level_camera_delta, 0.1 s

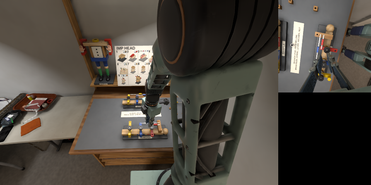R 60 573 348, -1 100 -1, 46 -1 -89, 19. Base. Camera 1587, 0 68 73, 100 0 0

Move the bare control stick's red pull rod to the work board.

R535507515500538499500 B500500500
